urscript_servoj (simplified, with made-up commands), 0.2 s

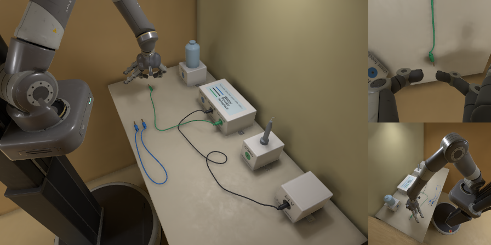R joints -51 41 1 112 -134 -23 19, 353 471 104, -6 29 -96, -100 -3 5, 24, tips 0 -25 158, 30 125 157, 0 22 160, -30 125 157. Torso joints 892. Base. Camera 441 -551 816, 5 69 -72, 99 -11 -3
servoj([-0.8930, 0.7227, 0.0088, 1.9507, -2.3396, -0.4043, 0.3287])
rq_move(216)
set_thumb([0.000, -0.025, 0.158])
set_index([0.030, 0.125, 0.157])
set_middle([0.000, 0.022, 0.160])
set_ring([-0.030, 0.125, 0.157])
set_torso([0.892])
set_base([0.000, 0.000, 0.0000])

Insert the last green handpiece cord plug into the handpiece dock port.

servoj([-0.9371, 0.7477, 0.0104, 1.9146, -2.3647, -0.3956, 0.3950])
set_index([0.030, 0.124, 0.157])
set_middle([0.000, 0.023, 0.160])
set_base([0.000, 0.000, 0.0004])
